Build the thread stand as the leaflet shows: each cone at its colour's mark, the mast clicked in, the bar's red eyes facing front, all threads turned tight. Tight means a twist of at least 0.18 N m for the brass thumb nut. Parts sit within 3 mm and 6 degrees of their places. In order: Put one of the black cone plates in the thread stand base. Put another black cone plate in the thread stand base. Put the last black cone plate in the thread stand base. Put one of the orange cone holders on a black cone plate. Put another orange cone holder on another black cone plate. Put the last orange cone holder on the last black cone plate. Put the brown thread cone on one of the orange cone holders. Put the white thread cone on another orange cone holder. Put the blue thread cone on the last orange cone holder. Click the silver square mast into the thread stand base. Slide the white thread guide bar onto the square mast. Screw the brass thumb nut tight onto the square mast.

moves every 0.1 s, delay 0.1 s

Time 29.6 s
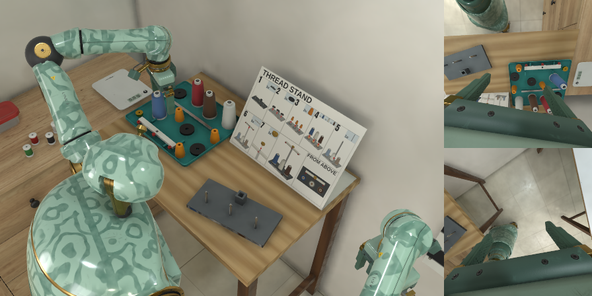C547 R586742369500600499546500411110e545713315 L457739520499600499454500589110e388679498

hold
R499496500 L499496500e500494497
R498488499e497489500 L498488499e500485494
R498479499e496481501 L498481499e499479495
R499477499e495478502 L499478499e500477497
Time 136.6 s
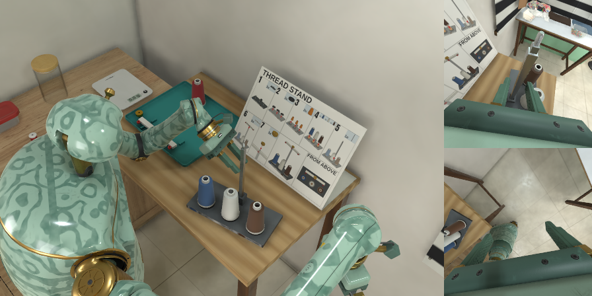C547 R560732365499600499528500404110e508702321 L516765476566561456445500417032e433784515

L488489509500499501500
L482487517499494502500
L479489525499488504500e484488522
L482499533499479507500e482488521
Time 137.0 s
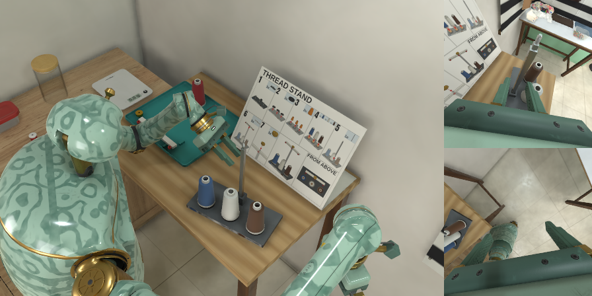C547 R560732365499600499528500404110e508702321 L509760483568563462453498412032e428780523

L486509538499471510500e481488520
L488514540498467512500e484486519
L487515540498467512500e487483519
L486515540499467512500e490480520
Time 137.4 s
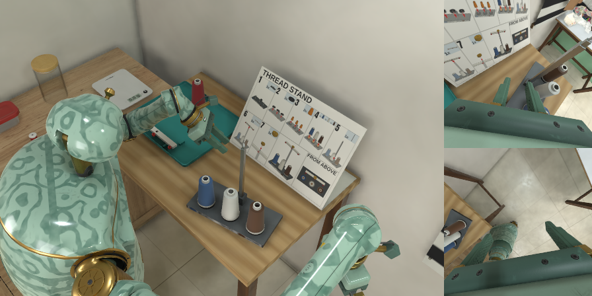C547 R560732365499600499528500404110e508702321 L504765500568573492499491400032e420774532

L486514539499467512500e493477520
L484514537497467511500e494476519
L481514535496467510500e493476518
L479514533495467510500e492475517
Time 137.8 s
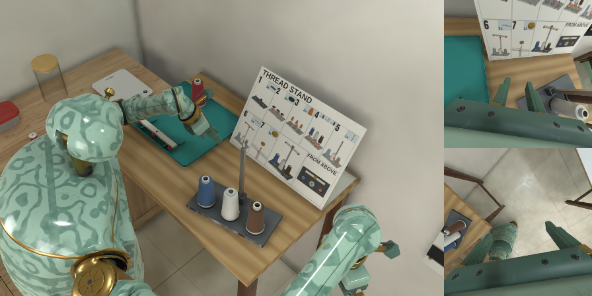C547 R560732365499600499528500404110e508702321 L497772516551584519548490413032e417764540

L477514531494466509500
L474514528494466508500
L472514526493467507500
L471514524491467505500
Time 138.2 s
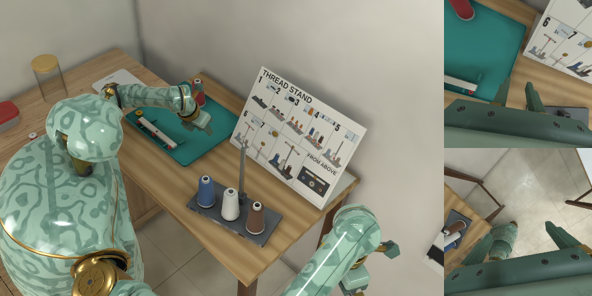C547 R560732365499600499528500404110e508702321 L486778529528591530585491448032e411753546

L470514521490467504500e478480508
L469513519489467503500e476481506
L467513517489467502500e472474506
L465514515489467501500
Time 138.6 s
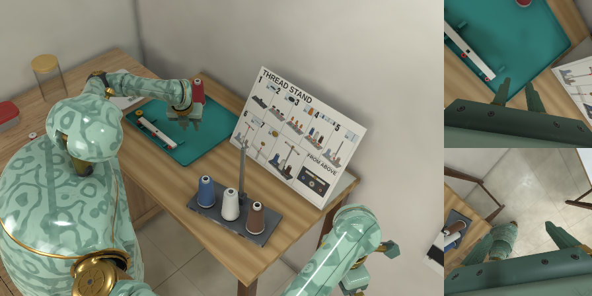C547 R560732365499600499528500404110e508702321 L472785538509597524600491498032e400742549

L466513514489468500500
L469511512490470500500e480413502
L472509511490472500500e493419495
L473510512490472499500e492445491
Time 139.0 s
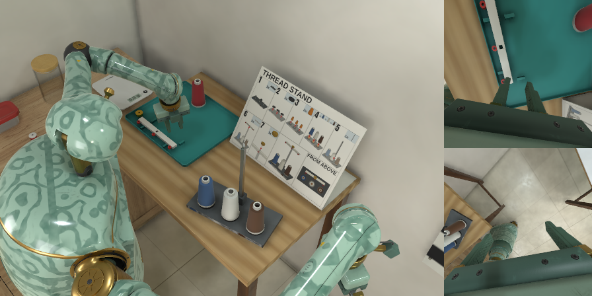C547 R560732365500600499528500404110e508702321 L460790542501599512592494539032e391719551

L473512512490473499500
L479513509493480499500
L489514504496490500500
L496510501
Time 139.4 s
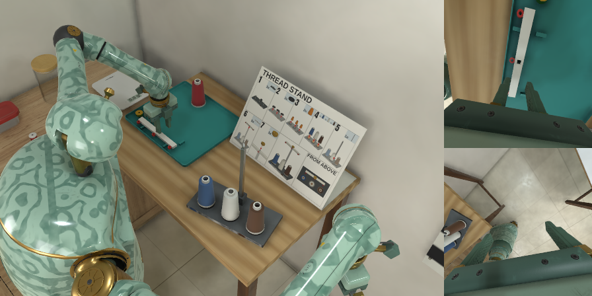C547 R560732365500600499528500404110e508702321 L450797546500600499572500570032e388703547

L499504499500500500500
hold
hold
hold
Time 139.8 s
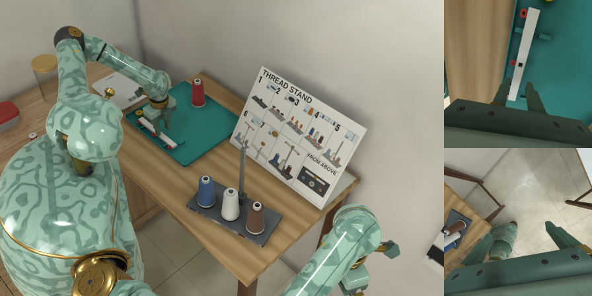C547 R560732365500600499528500404110e508702321 L450798546500600499572500570032e388703547

hold
hold
L500500499
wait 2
L499505500
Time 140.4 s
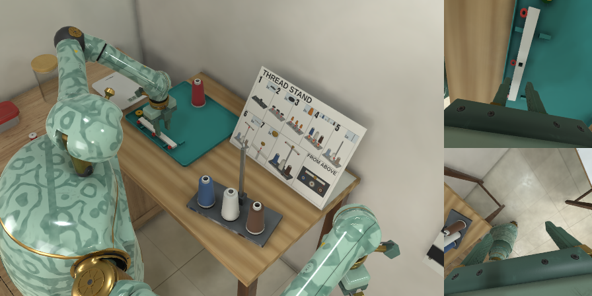C547 R560732365499600499528500404110e508702321 L450798546500600499572500570032e389704548

L498511499499500499500
L498514499
L499513500
L499510500
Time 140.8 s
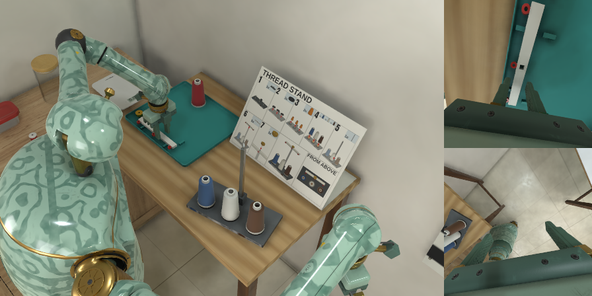C547 R560732365499600499528500404110e508702321 L449803546501600498572500570032e389707548

L499507500
hold
L500501500
L500500500500500500468
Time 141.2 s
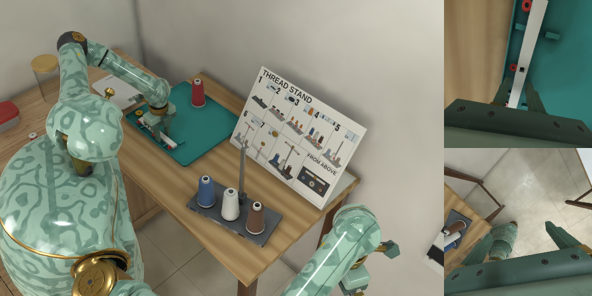C547 R560732365499600499528500404110e508702321 L449805546501600498572500570032e389709549

hold
hold
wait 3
R499497500 L500497500
R499491500e498491500 L500491500e499492500
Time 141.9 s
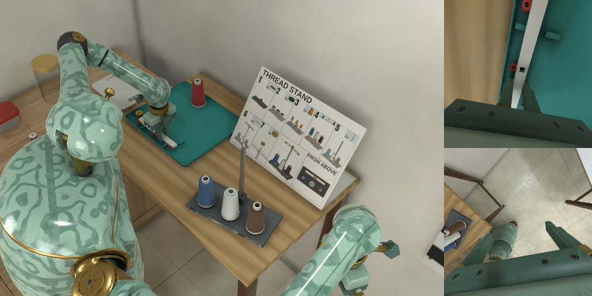C547 R560732365499600499528500404110e508702321 L449805546501600498572500570019e389709549

R499483499e496482501 L499483500e498485500
R498476499500500499500e495475502 L499477500501500499500e496482499
R498473500e496475504 L499474499e496479498
R500473500e497476505 L500474500e496479499
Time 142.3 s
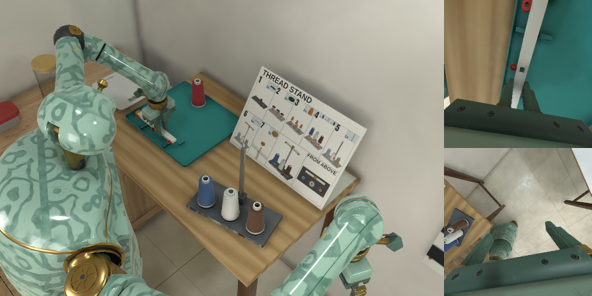C547 R560723364500600499528499404110e506695321 L449797546502600499572499570019e388703549

R500477500e497477504 L500477500e496483500
R500480500e497477503 L499479499e496487500
R500479500e497476504 L499478499e496486500
R500479500e497477504 L500479500e497486500
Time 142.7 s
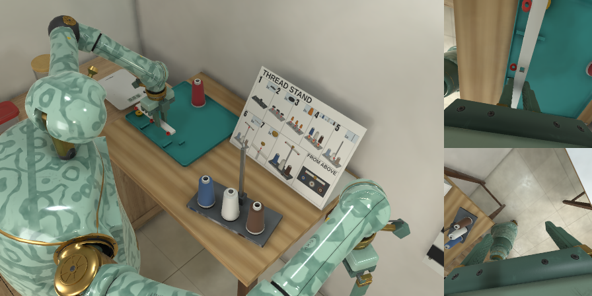C547 R560712365500600499528499404110e505681324 L449785546502600499572499570019e386693548

R500482500e498480503 L500482500e498489500
R501488500e498484501 L500488500500500501500e497495501
R500496500500500501500 Le499500501
R500500500
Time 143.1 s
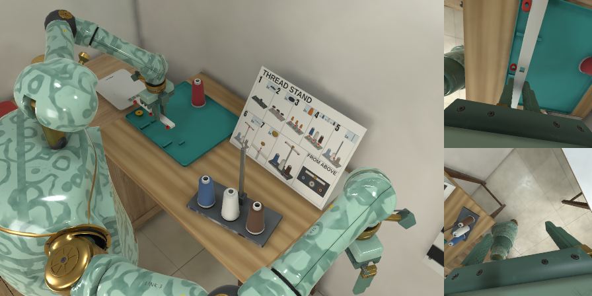C547 R560707365499600499528499404110e504675325 L449780546501600499572500569019e385691548

hold
hold
hold
L500489499
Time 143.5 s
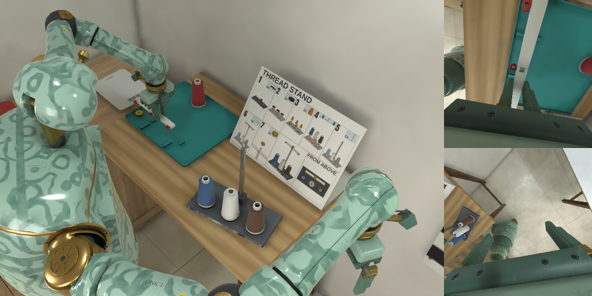C547 R561707365499600499528499404110e504675325 L449780546501600499572500570019e385691548

L501480496500499500500
L507474485
L512473472499498500500
L514477466
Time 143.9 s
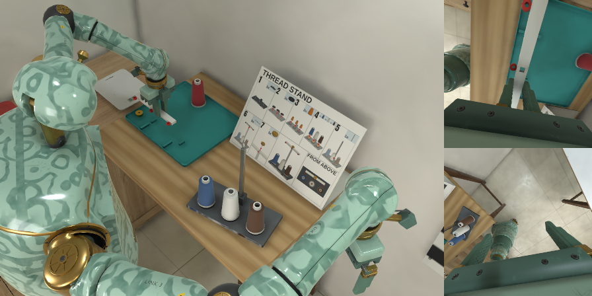C547 R560707365499600499528499404110e504675325 L451772541501600499571500570019e385686548

L513483465499498501500e500554503
L513485464499497501500e506581499
L517482461500497500500e524573495
L521480457500498500500
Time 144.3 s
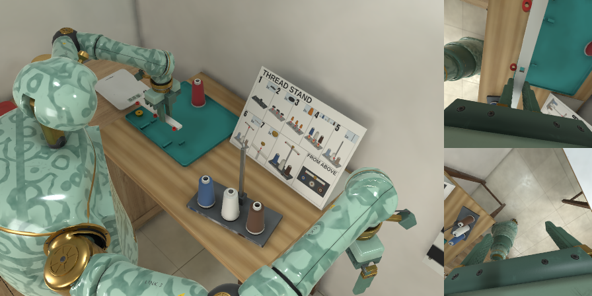C547 R560707365499600499528499404110e504675325 L458762524501600499567501574019e390713548

L523479455500498500500
L524478455500498500500
L526478458500497500500
L528478460499497500500
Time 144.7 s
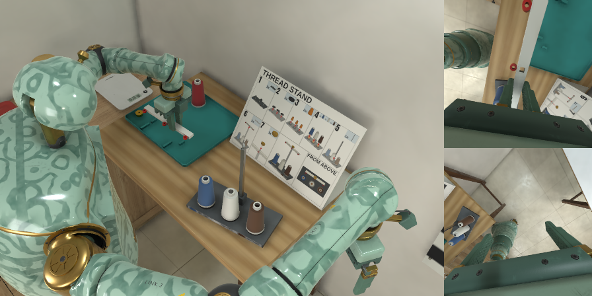C547 R560707365499600499528499404110e504675325 L469753505501600500565500576019e413720546

L530477462499497500500e556484490
L532477464500497500500e553477488
L534478466500497500500e550474484
L536478468499497499500
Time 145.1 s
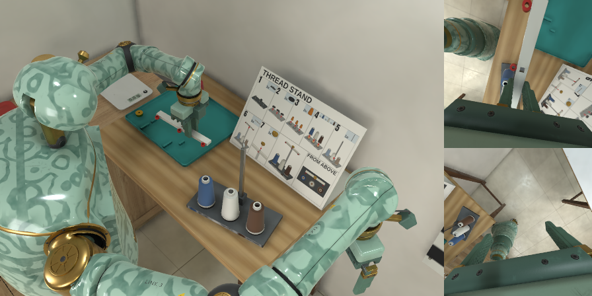C547 R560707365499600499528499404110e504675325 L483744490500600500562500579019e436711541

L539478470499497499500
L541478473499497499500e539476475
L542478474499497499500e536477472
L542478475499497499500
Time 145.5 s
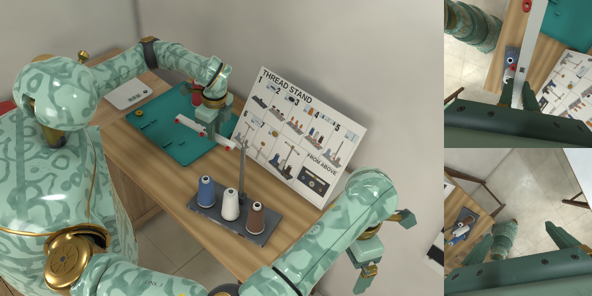C547 R560707365499600499528499404110e504675325 L498736479500600500559501581019e451703532

L541479475499497499500
L539485476499497499500
L533500480500498499500
L523512486500498499500
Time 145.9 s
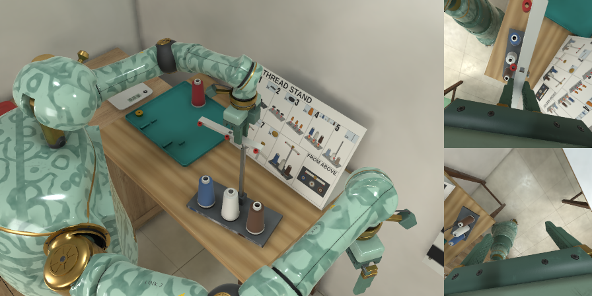C547 R560707364499600499528499404110e504675325 L517729467499600500555501584019e467695515

L511517494
L503514499e501517498
L500508501
hold
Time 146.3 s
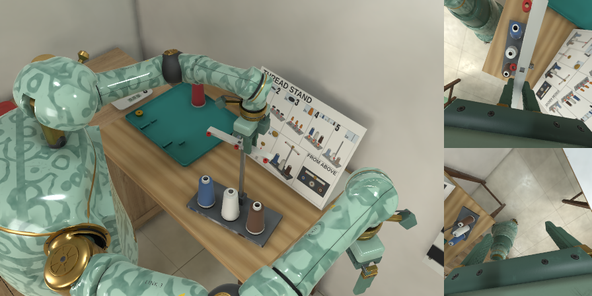C547 R560707365499600499528499404110e504675325 L520735466500600499554501584019e468700512

hold
hold
hold
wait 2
L498499500
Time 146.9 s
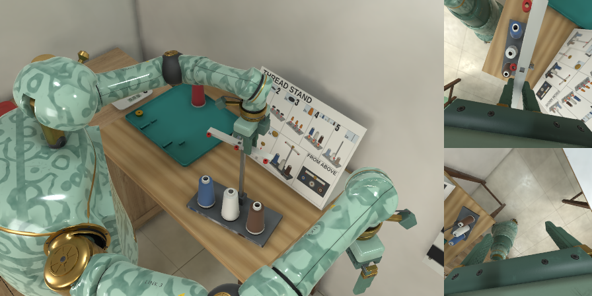C547 R560707365499600499528499404110e504675325 L520735466500600499554501584019e468701512

hold
hold
hold
L503501505
